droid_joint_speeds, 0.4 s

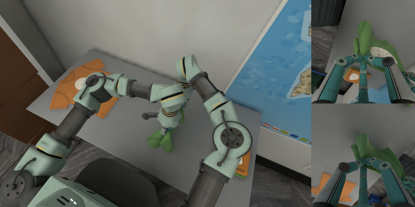R joints 112 11 -105 65 -103 111 15, 585 -68 245, 0 -2 -100, -100 1 0, 2, tips 0 -4 146, 8 7 146, -11 7 145. L joints 100 3 -77 89 -126 127 102, 444 -68 245, 0 -3 -100, 51 86 -3, 2, tips 0 11 144, 7 -3 143, -7 -4 143. Torso joints 260. Base. Camera 160 -128 888, 49 21 -85, 43 -90 3

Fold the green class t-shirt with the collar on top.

[0.09, 0.05, -0.20, 0.09, -0.11, 0.09, -0.10, 0.85, 0.000, 0.000, 0.000, 0.000, 0.000, 0.000, 0.000, 0.000, 0.000, -0.15, -0.14, 0.18, -0.09, -0.11, -0.12, 0.09, 0.93, 0.000, 0.000, 0.000, 0.000, 0.000, 0.000, 0.000, 0.000, 0.000, -0.001, 0.000, 0.000, 0.000]
